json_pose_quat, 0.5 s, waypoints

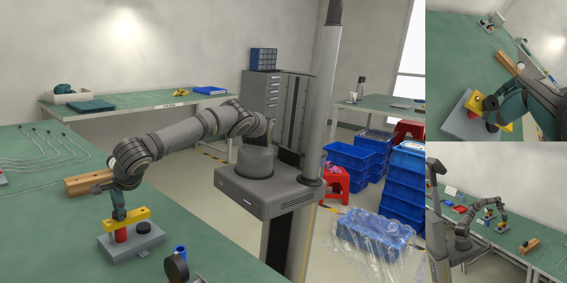R 582 91 909, 0 0 -100, -3 -100 0, 20, tips 14 16 104, 13 61 106, 6 37 53. Base. Camera 744 762 1324, -52 -79 -32, -84 54 3
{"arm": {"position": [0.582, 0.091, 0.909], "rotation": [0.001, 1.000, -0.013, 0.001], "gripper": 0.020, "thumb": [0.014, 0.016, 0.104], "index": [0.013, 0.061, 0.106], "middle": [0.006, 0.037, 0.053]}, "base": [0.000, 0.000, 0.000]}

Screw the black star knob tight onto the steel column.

{"arm": {"position": [0.583, 0.092, 0.909], "rotation": [0.001, 0.957, 0.289, 0.001], "gripper": 0.027, "thumb": [0.014, 0.011, 0.104], "index": [0.014, 0.066, 0.106]}}
